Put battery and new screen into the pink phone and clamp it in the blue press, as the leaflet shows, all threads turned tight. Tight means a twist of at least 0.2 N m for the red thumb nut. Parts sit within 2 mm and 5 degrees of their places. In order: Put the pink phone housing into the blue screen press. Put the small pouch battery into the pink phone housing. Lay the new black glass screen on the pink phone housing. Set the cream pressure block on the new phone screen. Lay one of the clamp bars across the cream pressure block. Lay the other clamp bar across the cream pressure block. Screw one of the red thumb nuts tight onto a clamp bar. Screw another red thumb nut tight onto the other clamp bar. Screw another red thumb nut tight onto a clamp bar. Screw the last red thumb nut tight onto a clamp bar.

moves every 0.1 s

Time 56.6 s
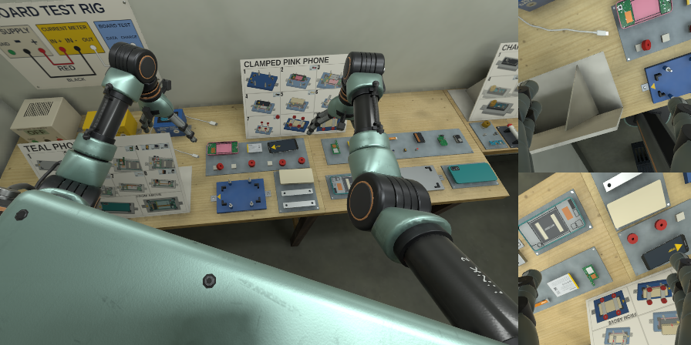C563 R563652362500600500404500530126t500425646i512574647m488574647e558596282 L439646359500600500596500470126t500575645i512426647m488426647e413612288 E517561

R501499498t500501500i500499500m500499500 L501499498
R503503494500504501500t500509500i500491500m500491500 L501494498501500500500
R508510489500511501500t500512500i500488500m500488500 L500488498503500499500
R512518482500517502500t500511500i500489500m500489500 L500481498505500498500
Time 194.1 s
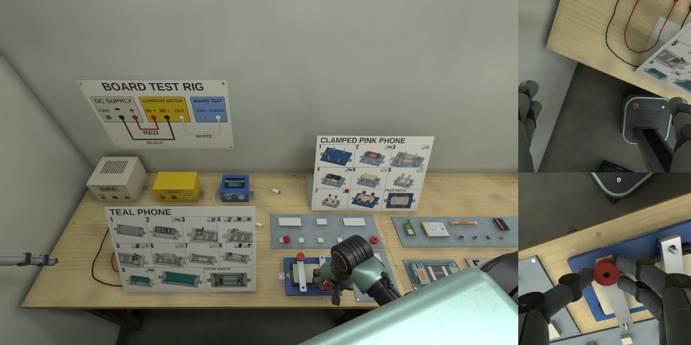C551 R558696303500600500401500515022t500480645i512520646m488520646e593625232 L374634290494598516594500534126t500575645i512426647m488426647e386605207 E480549

R501499500500440500500t500501500
R500499500500440500500
R500500500500442500500
R500500500500442500500t500501500
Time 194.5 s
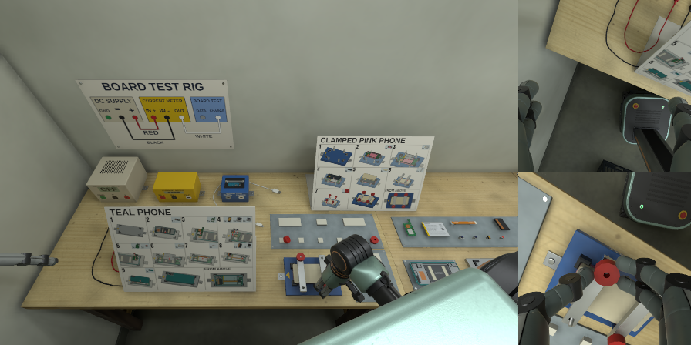C551 R558696303500600500424500435022t500481645i512519646m488520646e593626233 L374634290494598516594500534126t500575645i512426647m488426647e386605207 E480549

R500500500500440500500
R500499500500441500500
R500499500500441501500
R499499499500441501500t500499501i500499501m500498501
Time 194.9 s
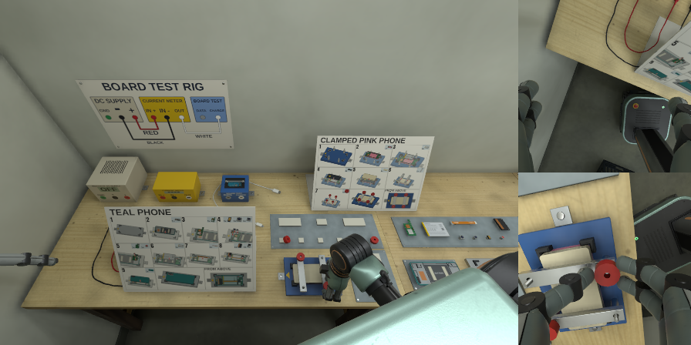C551 R558696303500600500497500400022t500481645i512519646m488520646e593626233 L374634290494598516594500534126t500575645i512426647m488426647e386605207 E480549

R500499499501460500500i500501501m500496501
R500499499501481500500t500502499i500499499m500498499
R501500499500496500500t500509497i500494498m500494498
Rt500512496i500491497m500493497
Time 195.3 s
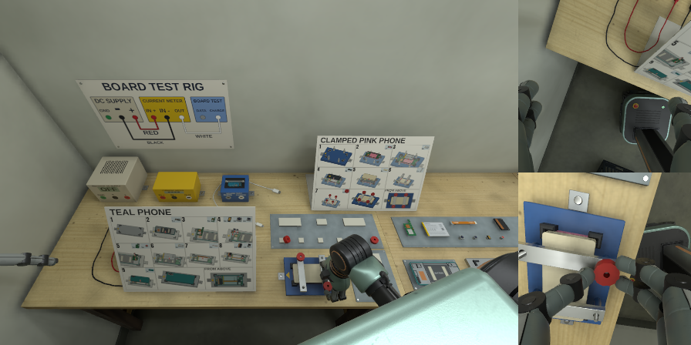C551 R558696303500600500524500403019t500482645i512519646m488518646e593626233 L374634290494598516594500534126t500575645i512426647m488426647e386605207 E480549

Rt500508497i500494498m500495498
Rt500508498i500494499m500494498
R501499499
Rt500508497i500493498
hold
Rt500509497
R501499499500501500500i500493498m500493498
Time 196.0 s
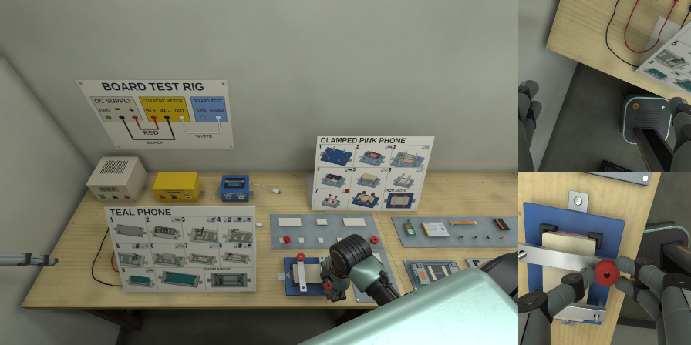C551 R558696303500600500523500403018t500483645i512518646m488518646e593626233 L374634290494598516594500534126t500575645i512426647m488426647e386605207 E480549

R501499499500519500500
R502500499500542500500t500510496i500492497
R502500499500556500500
R502499499500558500500m500492497
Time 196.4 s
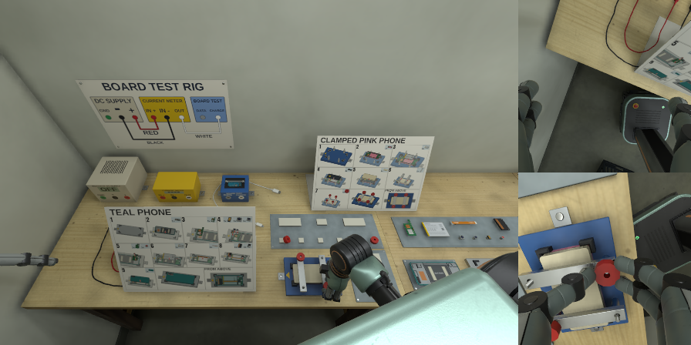C551 R558696303500600500475500403018t500483645i512518646m488518646e593626233 L374634290494598516594500534126t500575645i512426647m488426647e386605207 E480549

R502499499500559500500t500511495i500492497
R501500499500558500500
R501499498500560500500t500511496i500491497
R501499498500560500500
